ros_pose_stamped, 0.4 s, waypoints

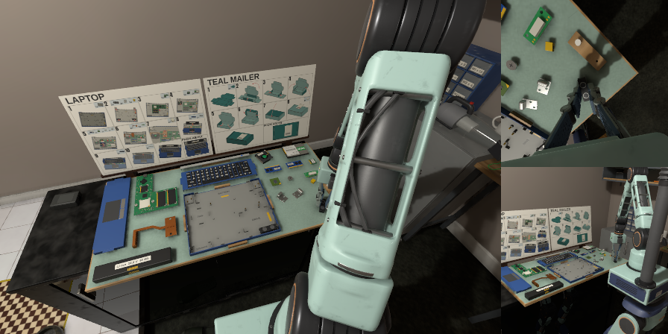R 380 -233 43, 1 0 -100, -49 -87 0, 17. Base. Camera -2 117 686, 68 -16 -72, -23 -97 0
pose: {position: {x: 0.3801, y: -0.2332, z: 0.0435}, orientation: {x: 0.967, y: -0.254, z: 0.004, w: 0.001}}
gripper: {position: 0.0170}
base: {forward: 0.0000, left: 0.0000, turn_left: 0.000}

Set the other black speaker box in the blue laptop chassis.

pose: {position: {x: 0.3793, y: -0.2278, z: 0.0575}, orientation: {x: 0.967, y: -0.254, z: 0.004, w: 0.001}}
gripper: {position: 0.0101}
